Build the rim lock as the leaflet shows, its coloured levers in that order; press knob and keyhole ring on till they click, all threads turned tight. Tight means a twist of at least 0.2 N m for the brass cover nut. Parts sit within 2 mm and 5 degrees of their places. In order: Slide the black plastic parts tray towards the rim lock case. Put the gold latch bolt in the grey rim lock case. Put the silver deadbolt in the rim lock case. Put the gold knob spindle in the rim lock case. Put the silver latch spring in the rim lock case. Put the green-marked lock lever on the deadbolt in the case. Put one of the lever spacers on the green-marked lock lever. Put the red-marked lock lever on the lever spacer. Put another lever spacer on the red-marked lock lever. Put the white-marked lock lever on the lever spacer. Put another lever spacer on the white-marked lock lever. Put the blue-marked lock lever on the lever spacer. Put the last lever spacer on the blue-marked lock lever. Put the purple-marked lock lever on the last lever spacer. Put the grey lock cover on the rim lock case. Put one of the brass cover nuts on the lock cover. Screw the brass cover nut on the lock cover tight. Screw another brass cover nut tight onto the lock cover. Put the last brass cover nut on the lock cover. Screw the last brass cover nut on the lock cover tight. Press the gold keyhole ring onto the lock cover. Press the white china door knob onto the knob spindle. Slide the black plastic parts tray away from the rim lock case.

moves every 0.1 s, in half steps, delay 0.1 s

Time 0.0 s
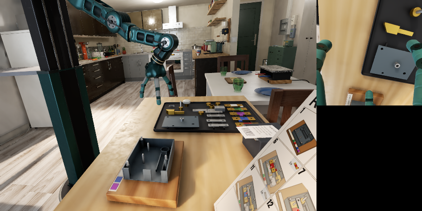C519 R495560450500600500590500456148t500416653i573542653m427542653e457478472

hold
R503508500499490496500t500506500i495497500m505497500
R508524500496472490500t500512500i490494500m510494500
R510532501496454490500t500511500i490494500m510494500
R510530504496440490500t500509500i491495500m509495500
R507526507496432493500t500506500i491495500m509495500
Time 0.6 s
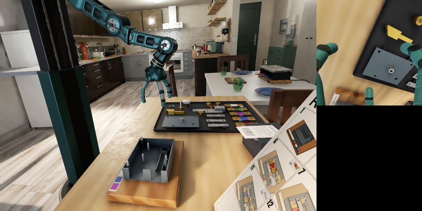C519 R497566451507600499599493486125t500429653i561535653m439535653e455482476

R503522511496428496500t500505500i491495500m509495500
R500516514496426499500t500505500i491495500m509495500
R499512518497426500500t500507500i491495500m509495500
R498508520496426501500t500508500i490494500m510494500
R496506521496428501500t500508500i490494500m510494500
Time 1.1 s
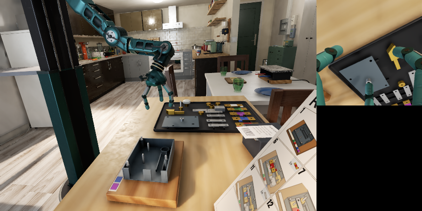C519 R497570455508600502586492551096t500439653i547527653m453527653e448494485

R493506521496428501500t500508500i496498500m504498500
R492504523496426501500t500508500i496498500m504498500
R492504523497426503500t500508500
R492504523496426504500t500499499i497498499m503498499
R493506524494426503500t500508499i486492497m514492497
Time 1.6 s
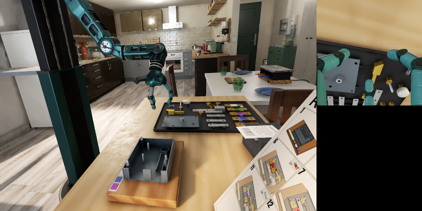C519 R495571460504600503534496594079t500450653i540523653m460523653e436504493

R493508524496428501500t500503500i499500500m501500500
R496508521497432503500t500508499i494496499m506496499
R497510517497440503500t500500501i506504501m494504501
R497514514496450501500t500499500
R499516510497460500500
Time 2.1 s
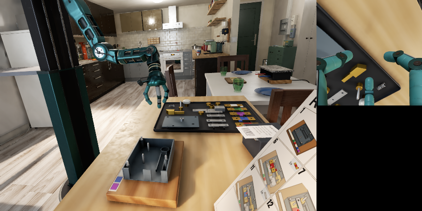C519 R494574466500600500477500597071t500455653i538522652m462522652e426509498

R502510507499474501500
R500504503500488500500
hold
hold
R500504500
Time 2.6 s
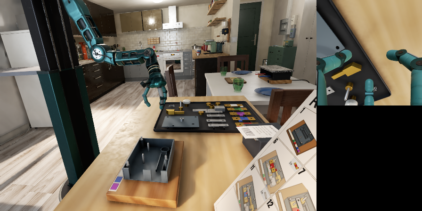C519 R494575466500600500465500594075t500454652i540523652m460523652e424510498

R501530501500502500500
R503552503
R501548501500502500500
R500532500
R500518500
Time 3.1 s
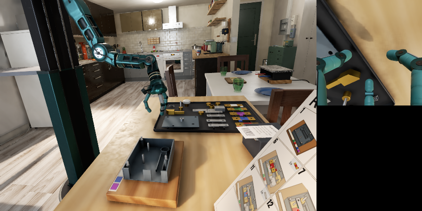C519 R495585467500600500466500594075t500454652i540523652m460523652e427509498

R500510500
R497504500
R494502500
R493500502
R492500503
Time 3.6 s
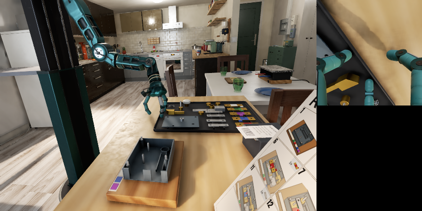C519 R494586467500600500466500594075t500454652i540523652m460523652e426509498

R490500502
R487500502
R483500503
R476502505
R468502505
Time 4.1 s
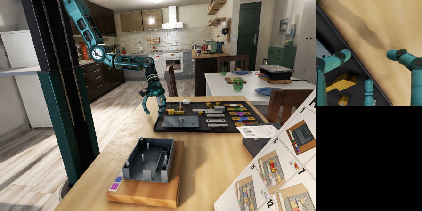C519 R491586467501600500466500594077t500452652i540523652m459523652e422511499

R459502505t500502500
R452502506
R451502508
R449502509t500502500
R448502508
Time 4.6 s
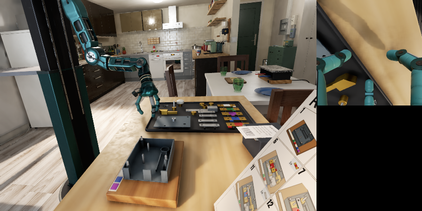C519 R482586469501600500466500594077t500453653i540523652m459523652e412514501

R448502508t500503500
R451502508m501499500
R453502508
R458502506
R462502505m502499500
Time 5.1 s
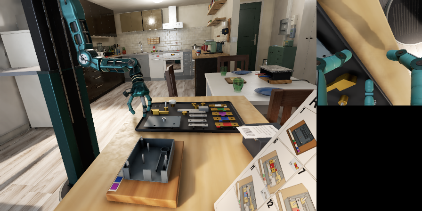C519 R471586471501600500466500594076t500453653i540523652m459524653e401515504

R468502505
R473502505
R479502502
R484502502
R487502502m503499500
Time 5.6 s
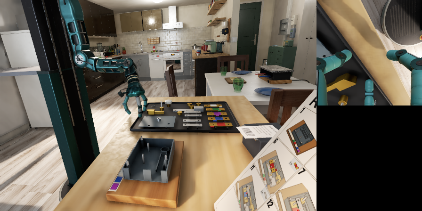C519 R467586472501600500466500594076t500454653i540523652m459524653e397515505

R492498500
R494492500
R497480500
R497470500t500504499i498499500m504498499
R504468501500506500500t500508500i493496500m501500500
